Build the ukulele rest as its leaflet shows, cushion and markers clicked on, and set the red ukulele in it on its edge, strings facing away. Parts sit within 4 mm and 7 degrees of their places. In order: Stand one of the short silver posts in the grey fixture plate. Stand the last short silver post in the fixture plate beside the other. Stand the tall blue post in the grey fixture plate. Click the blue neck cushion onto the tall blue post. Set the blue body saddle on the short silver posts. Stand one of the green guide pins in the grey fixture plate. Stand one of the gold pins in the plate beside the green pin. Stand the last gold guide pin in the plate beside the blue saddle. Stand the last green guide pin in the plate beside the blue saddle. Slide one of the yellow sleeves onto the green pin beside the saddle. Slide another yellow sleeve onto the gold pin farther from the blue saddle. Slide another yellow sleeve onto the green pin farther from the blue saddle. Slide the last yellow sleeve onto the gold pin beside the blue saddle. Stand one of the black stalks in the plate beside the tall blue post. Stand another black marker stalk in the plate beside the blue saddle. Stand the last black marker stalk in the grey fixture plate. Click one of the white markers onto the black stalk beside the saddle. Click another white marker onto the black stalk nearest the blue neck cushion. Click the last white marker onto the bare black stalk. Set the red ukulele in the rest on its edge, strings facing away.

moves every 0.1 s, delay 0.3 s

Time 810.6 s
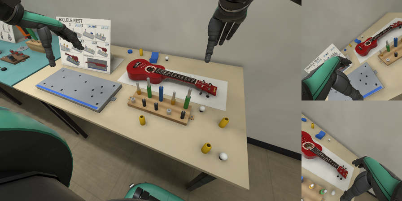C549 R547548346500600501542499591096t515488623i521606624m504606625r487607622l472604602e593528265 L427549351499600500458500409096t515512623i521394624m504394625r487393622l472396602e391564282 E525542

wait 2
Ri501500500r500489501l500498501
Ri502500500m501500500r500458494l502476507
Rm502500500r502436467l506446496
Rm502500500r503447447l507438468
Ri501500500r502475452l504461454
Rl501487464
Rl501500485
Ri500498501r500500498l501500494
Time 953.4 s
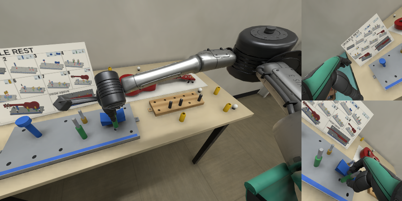C543 R470589326500600500466500594012t515531624i524558626m506559625r490543556l478542551e561525318 L370537288500600500533500406096t515512623i521394624m504394625r487393622l472396602e379531191 E480536

R500500500501500502500
R499500500501500502500
R499500500501500502500
R499501500
R500504500500500501500
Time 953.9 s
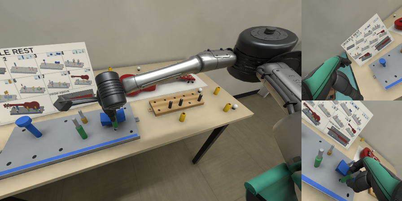C543 R470589326499600501466499594012t516531624i525558626m506559625r490543556l478542551e562526318 L370537288500600500533500406096t515512623i521394624m504394625r487393622l472396602e379531191 E480536

R500505500
R500505500
R500505500
R500505500
R500505501
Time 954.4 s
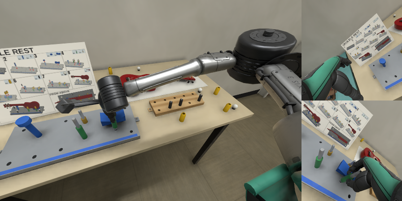C543 R469591326497600501466497594012t516532624i525558626m506559625r490543556l478542551e562527318 L370537288500600500533500406096t515512623i521394624m504394625r487393622l472396602e379531191 E480536

R500505501
R500505501
R500505500
R500503500t501512496
hold
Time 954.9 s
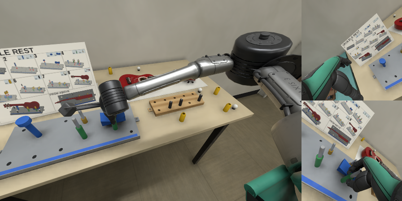C543 R469595327497600501466498594012t516532624i525558626m506559625r490543556l478542551e562528319 L370537288500600500533500406096t515512623i521394624m504394625r487393622l472396602e379531191 E480536

R500501500
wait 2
Rt500506499i499496499m500498500
Rt500500501i500500501m500500501
R500500500t500499500i500501500m500501500
R500498500t500499499i500502499m500502499
R500489500t500498499i500502499m500503499
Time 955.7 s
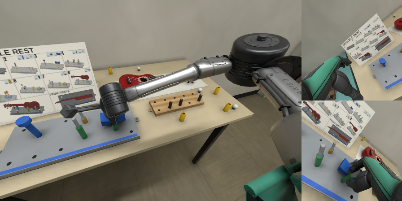C543 R469595327497600502466497594013t515531624i525558626m506559625r490543556l478542551e561529319 L370537288500600500533500406096t515512623i521394624m504394625r487393622l472396602e379531191 E480536

R500478500t500498500i500503500m500503500
R500466500t500492500i500512500m500508500r500500503l500499503
R503459501t500487500i499516500m500513501r500499504
R519465505500502500500i499515499m500513500r500498507l501498506
R537477510500504499500t500494500l500499503
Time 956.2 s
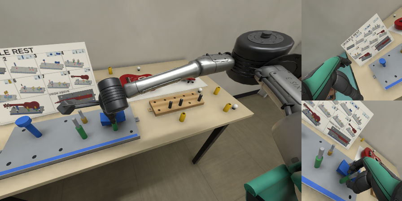C543 R469589326497600501466497594019t515528624i525561626m506563625r490543556l478542551e563525318 L370537288500600500533500406096t515512623i521394624m504394625r487393622l472396602e379531191 E480536

R549490513499504499500m500504500r500500504
R553500514499505500500r500500502l500500502
R553506513500505500500r500500502e550506479
R552507513500505499500r500500502
R552507513499506499500r500500502l500500502
